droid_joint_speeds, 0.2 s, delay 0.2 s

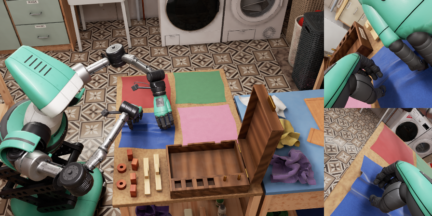R joints 125 25 -83 97 119 -68 -32, 485 80 40, 1 1 -100, -22 98 1, 24, tips 15 28 124, 21 67 125, 4 67 125, -12 68 122, -28 70 109. L joints 128 47 -88 93 112 -64 -36, 626 105 38, 17 4 -98, -21 98 0, 20, tips 15 -31 124, 21 -64 125, 4 -66 125, -12 -68 122, -27 -70 109. Torso joints 55. Base. Camera 852 -935 1171, -15 70 -70, 98 17 -4

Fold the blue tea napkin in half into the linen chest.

[0.00, 0.00, 0.00, 0.00, 0.00, 0.00, 0.00, 0.73, 0.000, 0.000, 0.000, 0.000, 0.000, 0.000, 0.000, 0.000, 0.000, 0.000, 0.000, 0.000, 0.000, 0.000, 0.000, 0.00, 0.00, 0.00, 0.00, 0.00, 0.00, 0.00, 0.73, 0.000, 0.000, 0.000, 0.000, 0.000, 0.000, 0.000, 0.000, 0.000, 0.000, 0.000, 0.000, 0.000, 0.000, 0.000, 0.000, 0.000, 0.000, 0.00]
